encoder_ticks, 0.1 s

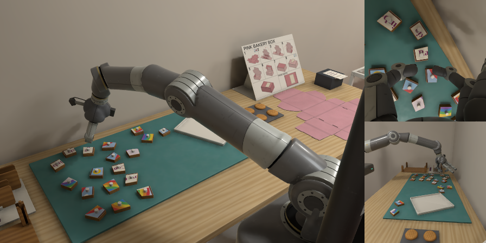R joints -21 64 -18 43 6 64 25, 877 236 107, 33 16 -93, 77 -62 17, 29, tips 0 -28 158, 30 125 157, 0 25 161, -30 125 157. Torso joints 769. Base. Camera -216 596 806, 70 -51 -51, -59 -81 0
1806,2774,1848,2539,2120,2773,2338,29,0,-28,158,30,125,157,0,25,161,-30,125,157,769,0,0,2048

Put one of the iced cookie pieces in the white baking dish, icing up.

1792,2818,1832,2500,2126,2749,2406,29,0,-28,158,30,125,157,0,25,161,-30,125,157,769,0,0,2048
